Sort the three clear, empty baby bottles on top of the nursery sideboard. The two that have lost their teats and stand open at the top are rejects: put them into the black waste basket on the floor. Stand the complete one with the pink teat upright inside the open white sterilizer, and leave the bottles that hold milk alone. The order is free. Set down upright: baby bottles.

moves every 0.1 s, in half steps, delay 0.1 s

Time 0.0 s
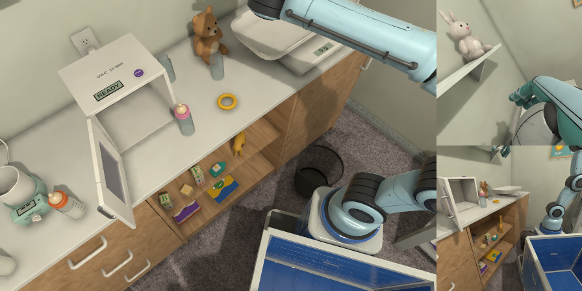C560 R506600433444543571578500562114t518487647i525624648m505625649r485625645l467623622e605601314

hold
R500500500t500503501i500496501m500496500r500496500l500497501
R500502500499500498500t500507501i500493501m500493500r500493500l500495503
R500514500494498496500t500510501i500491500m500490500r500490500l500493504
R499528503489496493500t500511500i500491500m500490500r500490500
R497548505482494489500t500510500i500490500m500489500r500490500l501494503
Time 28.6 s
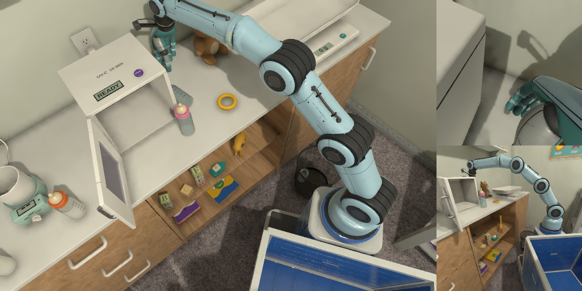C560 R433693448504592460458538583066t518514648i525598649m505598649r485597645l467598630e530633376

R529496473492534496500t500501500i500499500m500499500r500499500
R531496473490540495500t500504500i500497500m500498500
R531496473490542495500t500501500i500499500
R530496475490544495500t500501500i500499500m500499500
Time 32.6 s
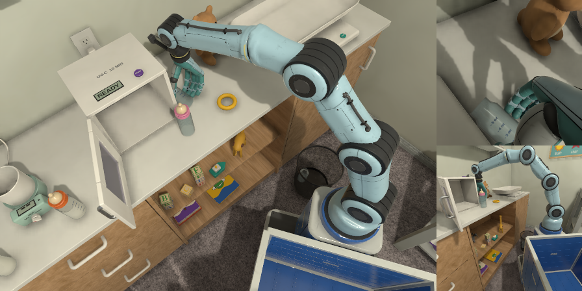C560 R447703421467582454547557568051t518521648i525590649m505590649r486591645l467593630e541620361

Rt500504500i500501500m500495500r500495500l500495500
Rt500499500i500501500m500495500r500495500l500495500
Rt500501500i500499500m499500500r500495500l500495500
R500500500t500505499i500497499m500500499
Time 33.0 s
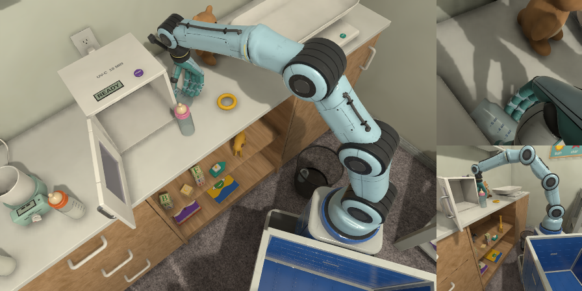C560 R447703421467582454547557568046t518523648i525589649m505585649r486585645l467587630e541620361

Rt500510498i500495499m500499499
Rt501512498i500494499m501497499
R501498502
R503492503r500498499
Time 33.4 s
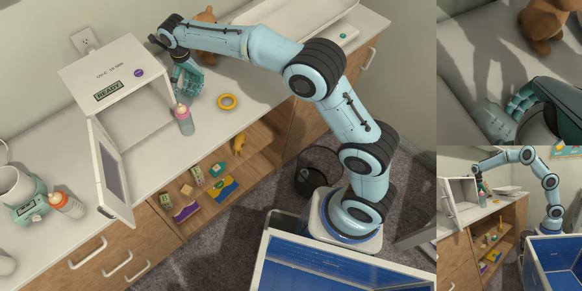C560 R447703421467582454547557568044t518525648i525587649m505585649r486582645l467584630e541620361

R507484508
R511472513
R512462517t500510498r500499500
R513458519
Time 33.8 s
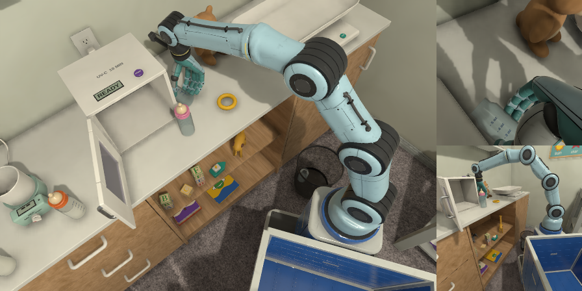C560 R448701422467582454547557567043t518525648i525587649m505585649r486581644l467584630e541619361

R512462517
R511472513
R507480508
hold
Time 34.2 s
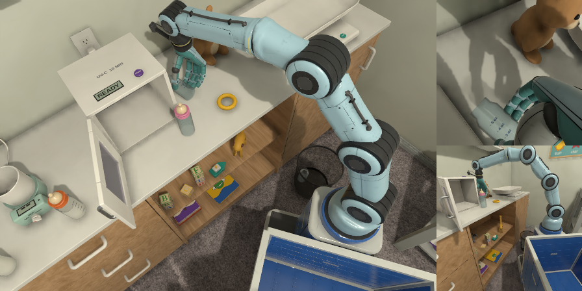C560 R450695425467582454547557568043t518525648i525587649m505585649r486581645l467584630e542618362

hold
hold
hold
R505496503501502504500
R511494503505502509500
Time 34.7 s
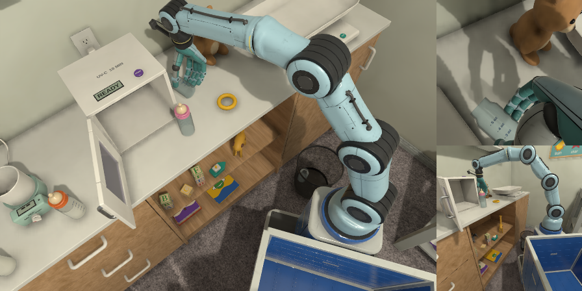C560 R450694425467582454547557568043t518525648i525587649m505585649r486581645l467584630e543618362

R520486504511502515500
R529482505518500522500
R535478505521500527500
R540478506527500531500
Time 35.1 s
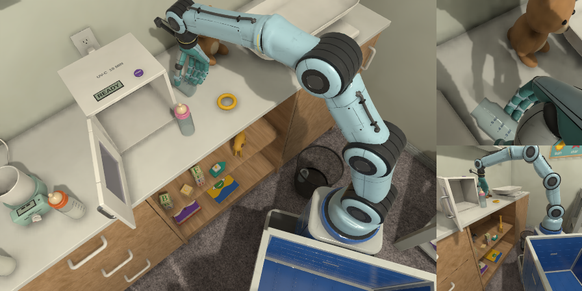C560 R452692426461582458544557570043t518525648i525587649m505585649r486581645l467584630e548615358

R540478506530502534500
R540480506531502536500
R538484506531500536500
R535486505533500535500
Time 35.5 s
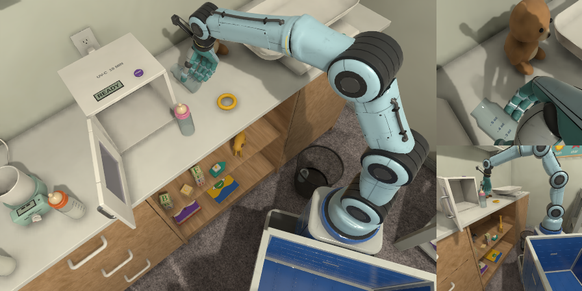C560 R458689428446579471533552579043t518525648i525587649m505585649r486581645l467584630e562608349

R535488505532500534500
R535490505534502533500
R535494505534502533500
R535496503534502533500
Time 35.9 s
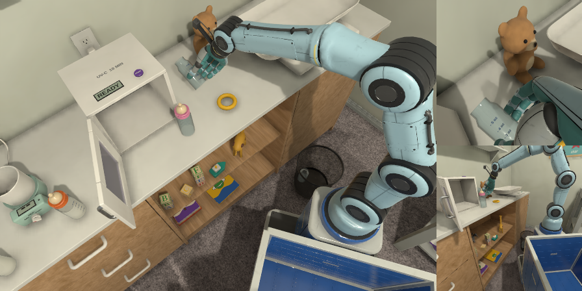C560 R463686430431571484524542587043t518525648i525587649m505585649r486581645l467584630e574604339

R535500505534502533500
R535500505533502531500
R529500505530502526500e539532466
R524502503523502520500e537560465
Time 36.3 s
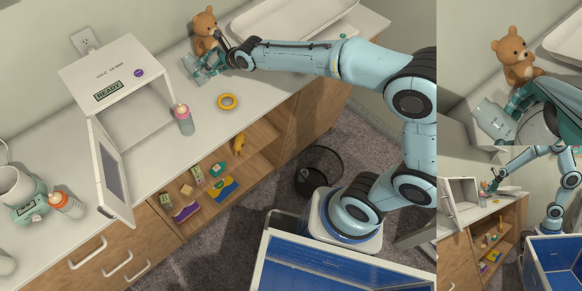C560 R468686431419559498518528594043t518525648i525587649m505585649r486581645l467584630e583604332

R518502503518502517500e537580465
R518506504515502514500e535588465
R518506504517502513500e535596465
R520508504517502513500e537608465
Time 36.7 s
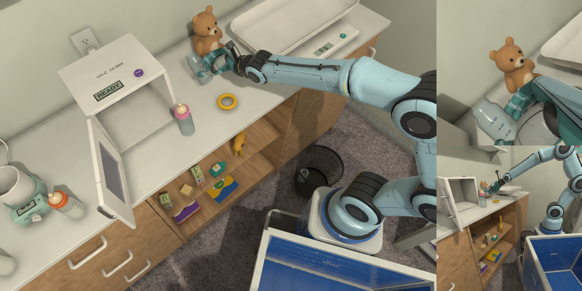C560 R471685432413549505516518597043t518525648i525587649m505585649r486581645l467584630e589615327

R520510504520502515500
R520512504518502515500
R516516503518500515500
R513520502515500514500e517574482
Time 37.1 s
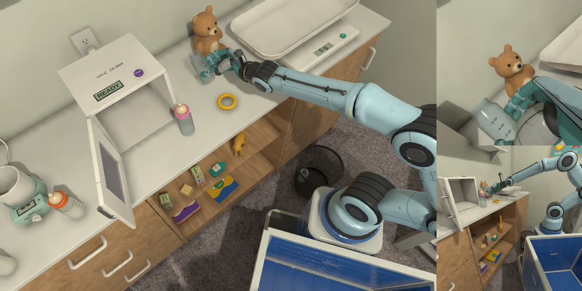C560 R474686433410542510515509598043t518525648i525587649m505585649r486581645l467584630e595633321

R514518504516502511500t499509498i499494499e509544489
R517516507516504511500e504520494
R519516506516504511500e501508497
R519524506517504513500e497502503
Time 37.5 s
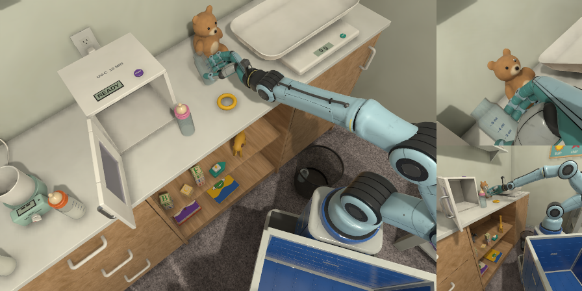C560 R476688434407534513515501599043t518525647i525587649m505585649r486581645l467584630e597643318

R518532504520502515500e491500509
R514542504517502513500e485494518
R509542501512500511500e480488521
R504536501506500506500e480484521
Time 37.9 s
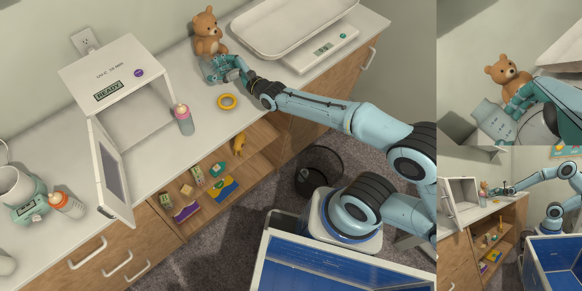C560 R479693435405525518517492598043t517525647i525587649m505585649r486581645l467584630e596643320

R502530499e483484518
R500520500e486484515
R500512500t501510499r500498499e489484512
R500508500
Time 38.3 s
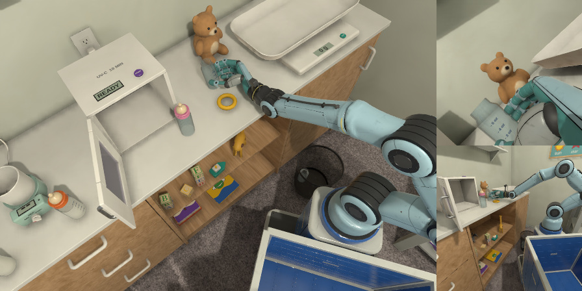C560 R479698435404522519517490598043t517525647i525587649m505585649r485581645l467584630e593640323

hold
hold
Rt500508499i500495500r500499500
Rt500503500i500498500m500499500r500499500
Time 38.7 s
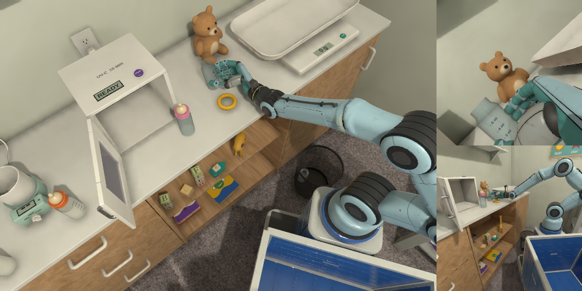C560 R479699435404522519517490598043t518525648i525587649m505585649r485581644l467584630e592639324

Rt500499500i500500499m500501500r500501500
Ri500501500l500501500
Rm500501500r500501500l500502500
Rt500499500i500501500m500501500r500502500
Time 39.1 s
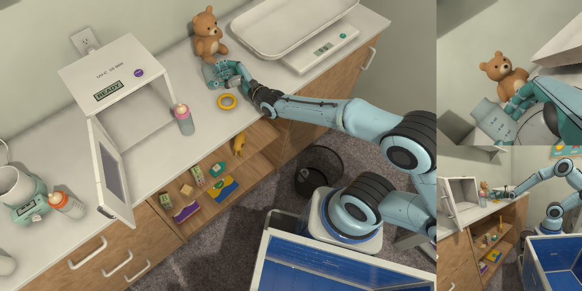C560 R479699435404522519517490598046t519523648i525588649m505586649r485582644l467584630e592639324

Rt500498500i500502500m500503500r500503500l500503500
Rt499493500i500506500m500507500r500508500l500507500
Rt499491500i500509500m500510500r500513500l500513500
Rt500490500i500511500m500511500r500514500l501513500
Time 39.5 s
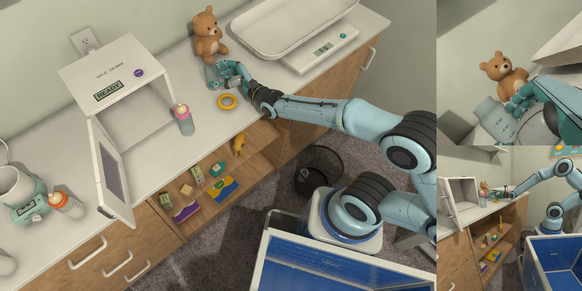C560 R479699435404522519517490598055t518519648i525593649m505591649r485588644l467590630e592639324

Rt500492500i500508500m500509500r500512500l501512500
Ri500504500
Rt500498500
hold
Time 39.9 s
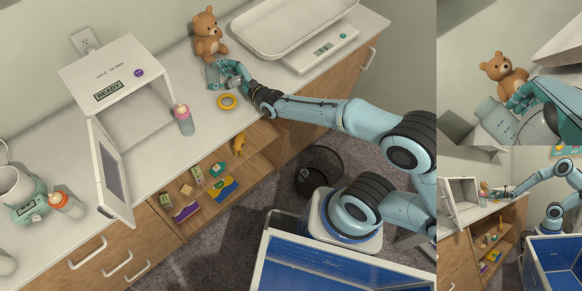C560 R479699435404522519517490598074t518510648i525602649m505602649r485602644l467605630e592639324

hold
R500498500499500496500
R500496500497500492500e498480501
R498492501495500485500e498462501
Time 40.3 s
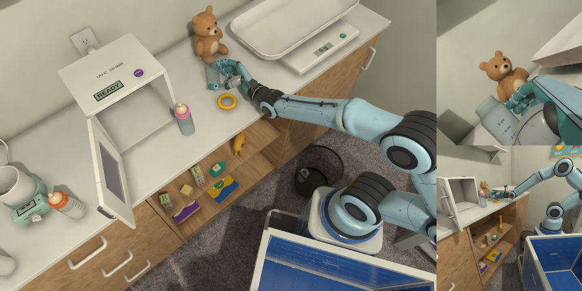C560 R479699435405523519517490598075t518509648i525602649m505602649r485602644l468605630e592639324

R498488501490498476500e500454500
R496486501485496467500
R496480501482496460500
R496480501481494456500
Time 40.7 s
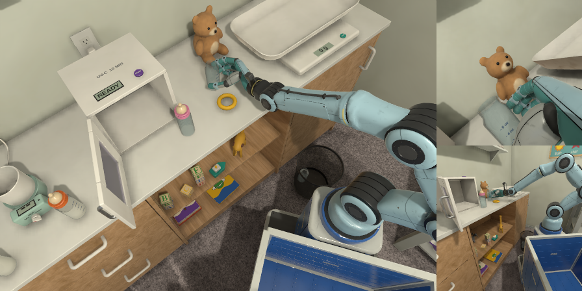C560 R479698435408537516515494599075t518509648i525602649m505602649r485602644l468605630e592633324

R496478501480492454500
R495480504479490454500
R495478504479488454500e478452524
R493480504479488456500e472452530
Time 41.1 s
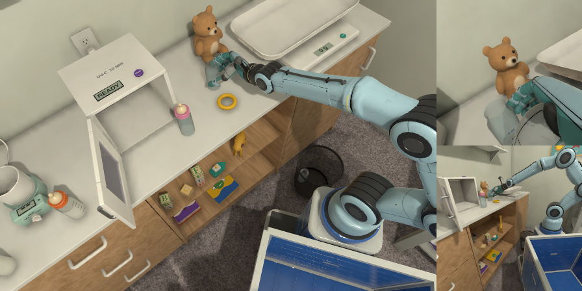C560 R479696435420560506510502599075t518509648i525602649m505602649r485602644l468605630e592626324

R493480504479488456500
R493482504479486456500
R493482504481486456500
R491484505481486456500
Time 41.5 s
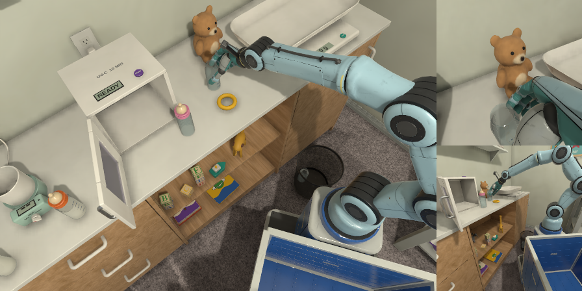C560 R479693435438578493505513599075t518509648i525602649m505602649r485602644l468605630e587619329

R491484505483486455500
R491486505483484455500
R491486505483484455500
R489486506483482455500
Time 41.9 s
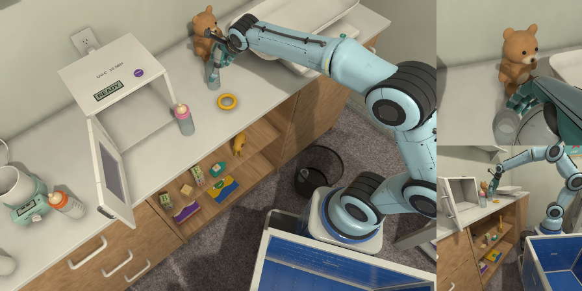C560 R478691435460590480501522598075t518509648i525602649m505602649r485602644l468605630e579616337

R489488506481482456500
R491488503482482460500
R492492503484484465500
R494492502487486473500
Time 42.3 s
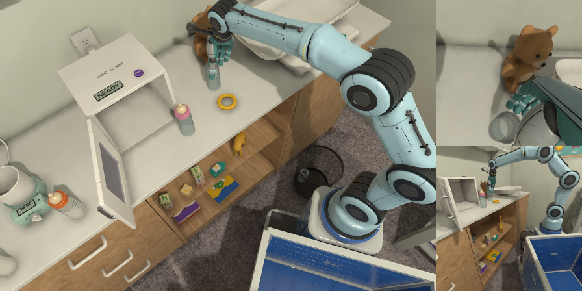C560 R478690436486594468498532595075t518509648i525602649m505602649r485602644l468605630e569616347

R494496502489490480500
hold
R498498501496496495500
hold
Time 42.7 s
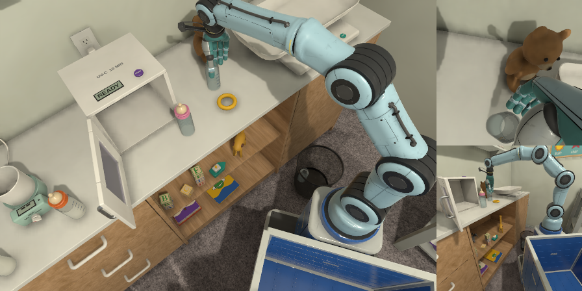C560 R478689436497593463497537593075t518509648i525602649m505602649r485602644l468605630e562618352

hold
hold
R501504502t500501500i500498500m500499500r500499500
R501510502t500503500r500498500l500498500
R501518502t500507500i500496500m500498500
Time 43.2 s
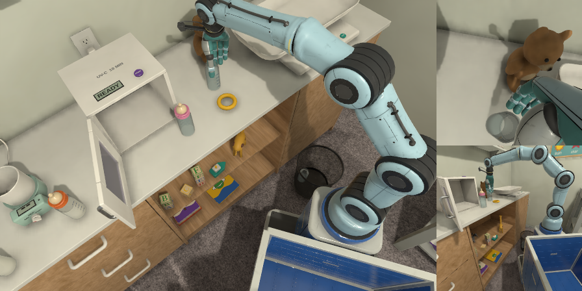C560 R478689436498593462496538593074t518510648i525601649m505602649r485602644l468605630e562618353

R501522502t500501500i500499500m499500500
R501520502m500499500
R501516502m500499500
Rt500499500
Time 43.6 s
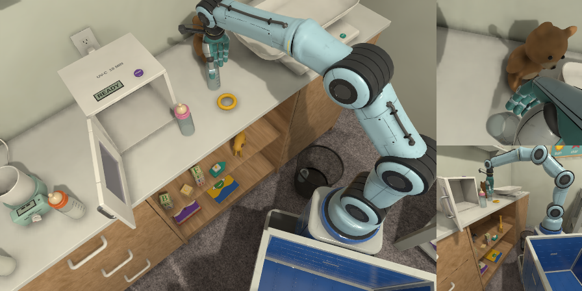C560 R478692436498593462496538593069t518513648i525599649m505601649r485600644l468603630e562618353

hold
hold
R500500500t500503500i500496500m500497500r500496500l500498500
Rt500505500i500495500m500495500r500495500l500496500
Ri500495500m500495500r500495500
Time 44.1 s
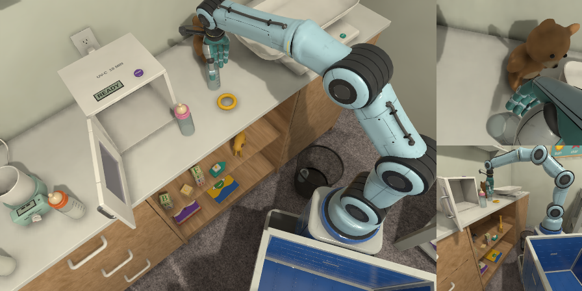C560 R478693436498593462496538593069t518512648i525598649m505599649r485599644l468602630e561619354

Rt500504500i500495500m500495500r500495500l500497500
Rt500504500i500495500m500495500r500495500l500496500
Rt500504500i500495500m500495500r500495500
Rt500504500i500495500m500495500r500495500l500497500
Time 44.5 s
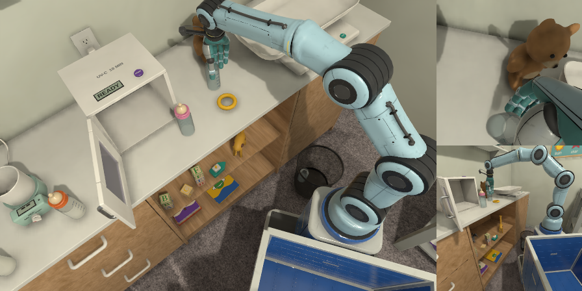C560 R478693436498593462496538593056t518518648i525592649m505592649r485593644l468597630e561619354

Rt500499500i500499500m500495500r500495500l500497500
Ri500501500m500495500r500495500l500497500
Rm500495500r500496500l500497500
Rt500503500i500499500m500500499r500497500l500495500
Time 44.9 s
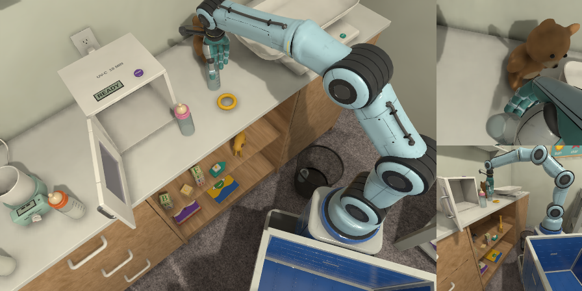C560 R478693436498593462496538593053t518518648i525590649m505587649r485586644l468593630e561619354

Rt500508499i500496499l500493500
Rt501513498i500494499m500500499
Rm500497500
R500496500i500494500m500495500r500499500
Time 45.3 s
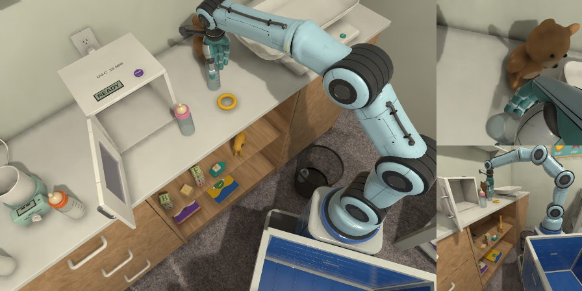C560 R478693436498593462496538593049t518521648i525589649m505587649r486583644l467586630e561619354

R500490500i500493499l500499500
R500474500i500492499m500494499r500498500l500498500
R500456500t500509500
R500442500
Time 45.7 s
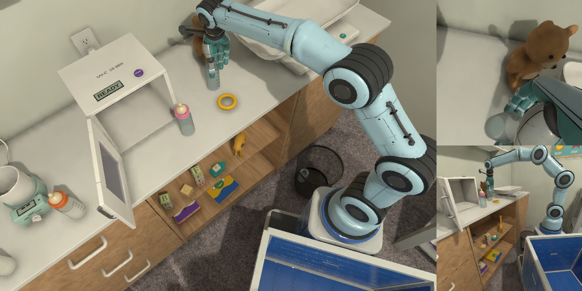C560 R478692436498593462496538593047t518522647i525588649m505586649r486582644l467585630e562618353

R500436500
R500440500
R500452500
R500470500
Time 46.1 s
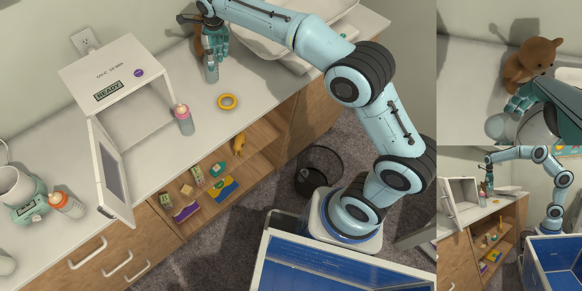C560 R478682436498593462496537593047t518522648i525588649m505585649r486581644l467584630e562617353

hold
hold
hold
R509492497
R522486491
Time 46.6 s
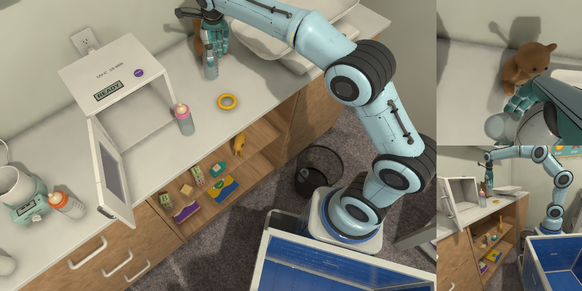C560 R478678436498593462496538593047t518522648i526588649m505585649r486581644l467584630e562616353

R548476480
R570470470
R596470458
R611474448
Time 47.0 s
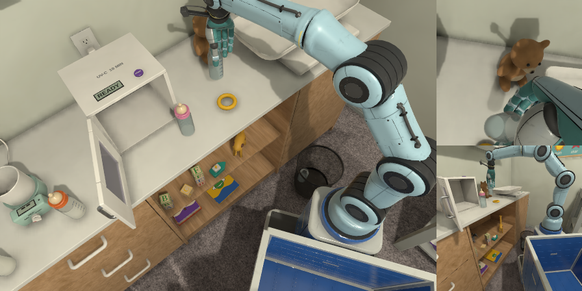C560 R484675434498593462496538593047t518522648i526588649m505585649r486581644l467584630e567614349

R621484439
R623494434e594488408
R625508433
R625516431499498498500
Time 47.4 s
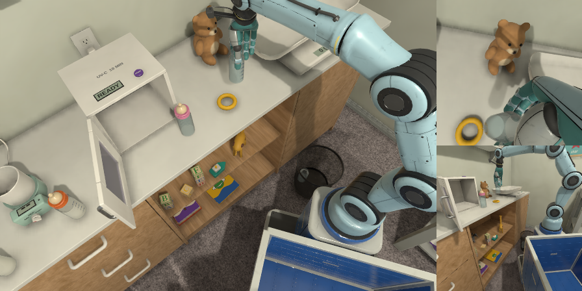C560 R503672425497593462496537593047t518522648i526588649m505585649r486581644l467584630e581609336

R623524434
R621532434
R620542437
R618550437
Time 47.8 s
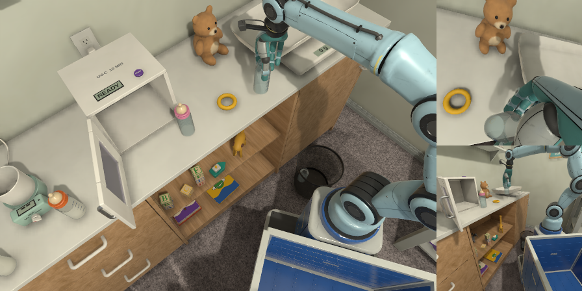C560 R523676413498593462495538593047t518522648i526588649m505585649r486581644l467584630e595610320

R616560443
R611570448499502498500
R606580456
R599590463501504497500
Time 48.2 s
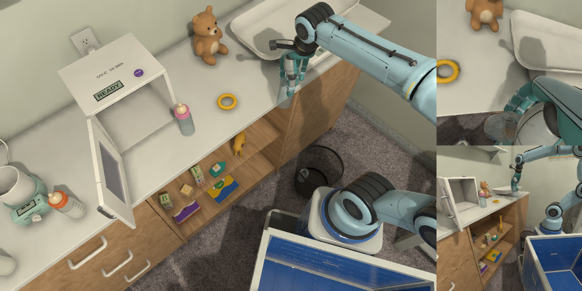C560 R543685404498593462496538593047t518522648i526588649m505585649r486581644l467584630e605612304

R594600471501506497500
R589608477502506499500e498534448
R583614485500506500500e488532464
R577618491500506500500
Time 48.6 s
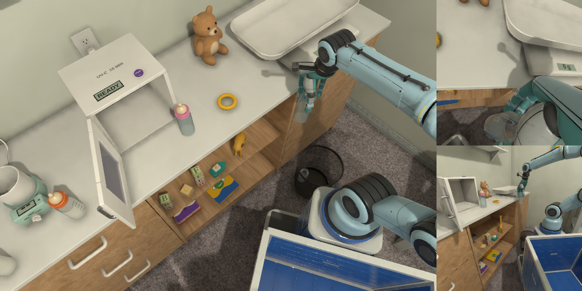C560 R558701398497593462498538593047t518522648i526588649m505585649r486581644l467584630e607617293

R573622497499508498500
R570624500501508497500
R566626503501510497500
R565628504501510497500
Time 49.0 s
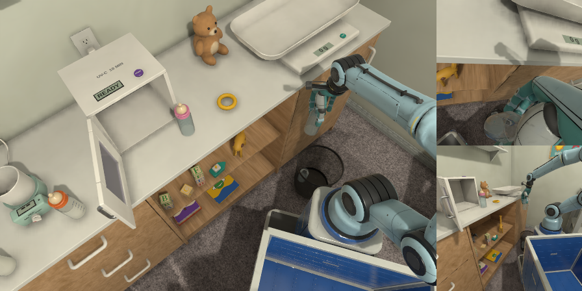C560 R571721397495592462502538592047t518522648i526588649m505585649r486581644l467584630e603621291

R563630506502510499500e472520543
R562630509502510499500e475522552
R561630511502510499500e477524564
R559630512501510497500e483524575
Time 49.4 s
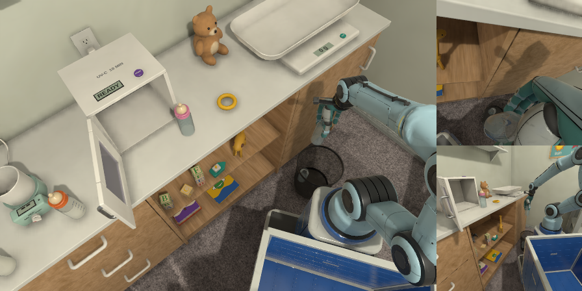C560 R581742398493592462507538592047t518522648i526588649m505585649r486581644l467584630e598624298

R557630513501510497500
R556630515501512497500
R556632515502514499500
R556634515502516499500
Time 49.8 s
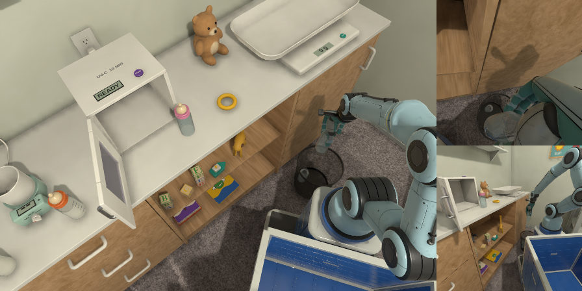C560 R591764400491592463513538591047t518522648i526588649m505585649r486581644l467584630e595628312

R553634514502518499500e511554602
R553634514501518497500e514562601
R549634515503516497500e520570599
R547634514503516497500e523576600
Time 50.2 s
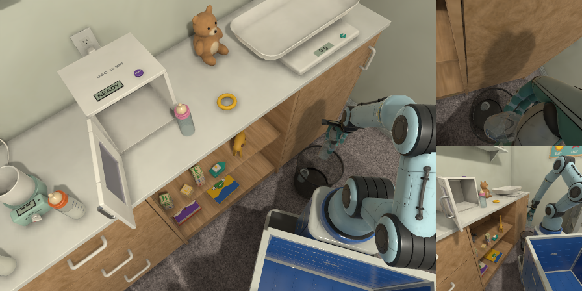C560 R600786403487592463521539590047t518522648i526588649m505585649r486581644l467584630e597635330

R542632513502514499500e527576601
R537630511502512499500e530574610
R530618509502508499500e533564618
R523606507502506499500e533554618
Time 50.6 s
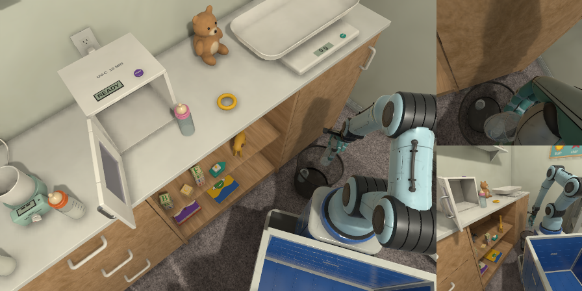C560 R607808405484592465529539588047t518522648i526588649m505585649r486581644l467584630e601647347

R517586507502504499500e530548602
R514568504502504499500e523540577
R509544503e514528550
R504524501
